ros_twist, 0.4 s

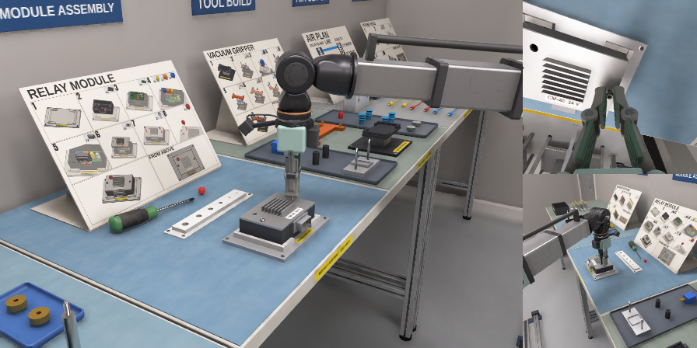R 421 -596 71, 0 0 -100, -94 -34 0, 8. Camera 1189 -180 446, -78 -50 -37, -53 85 -1

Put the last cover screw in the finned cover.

twist: {linear: {x: 0.000, y: 0.000, z: -0.010}, angular: {x: 0.00, y: 0.00, z: 0.00}}
gripper: {position: 0.000}
